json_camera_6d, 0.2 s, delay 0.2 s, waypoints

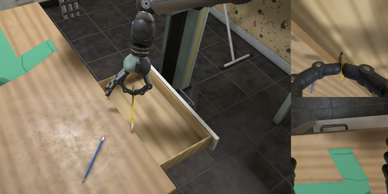R -312 -348 1176, -8 65 75, 55 66 -51, 126, tips 0 -75 145, 23 74 147, 0 74 147, -23 74 147. L -46 -10 1084, -17 90 41, 98 16 7, 0, tips 0 13 129, 23 -90 139, 0 -5 132, -23 -82 143. Camera 1709, 8 -66 -75
{"right": {"position": [-0.312, -0.348, 1.176], "rotation": [0.831, -0.372, 0.413, 0.550, 0.659, -0.514], "gripper": 0.126, "thumb": [0.000, -0.075, 0.145], "index": [0.023, 0.074, 0.147], "middle": [0.000, 0.074, 0.147], "ring": [-0.023, 0.074, 0.147]}, "left": {"position": [-0.046, -0.010, 1.084], "rotation": [-0.002, -0.417, 0.909, 0.985, 0.156, 0.074], "gripper": 0.000, "thumb": [0.000, 0.013, 0.129], "index": [0.023, -0.090, 0.139], "middle": [0.000, -0.005, 0.132], "ring": [-0.023, -0.082, 0.143]}}

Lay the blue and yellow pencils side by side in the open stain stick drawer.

{"right": {"position": [-0.311, -0.349, 1.176], "rotation": [0.831, -0.371, 0.414, 0.550, 0.658, -0.515], "gripper": 0.126, "thumb": [0.000, -0.075, 0.145], "index": [0.023, 0.074, 0.147], "middle": [0.000, 0.074, 0.147], "ring": [-0.023, 0.074, 0.147]}, "left": {"position": [0.001, -0.027, 1.131], "rotation": [-0.371, -0.410, 0.833, 0.928, -0.141, 0.344], "gripper": 0.000, "thumb": [0.000, 0.009, 0.127], "index": [0.023, -0.092, 0.139], "middle": [0.000, 0.001, 0.128], "ring": [-0.023, -0.082, 0.143]}}
